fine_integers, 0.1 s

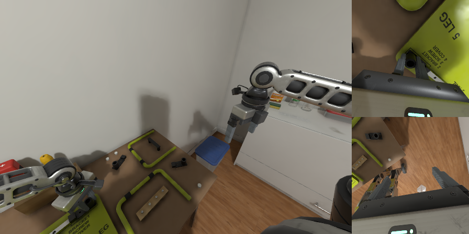R 310 -390 272, 0 0 -100, 0 -100 0, 110. L 438 179 38, 0 0 -100, -79 61 0, 25. Base. Head -25 34. Camera 120 -38 561, 75 -36 -55, -43 -90 0
31005,-38973,27196,31409,-22,64,11000,43761,17931,3757,-13844,28158,36,2506,0,0,0,-4451,5863

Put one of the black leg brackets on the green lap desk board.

31010,-38971,27192,31409,-22,63,11000,43761,17934,3257,-13831,28171,3,1506,10,6,3,-4451,5862
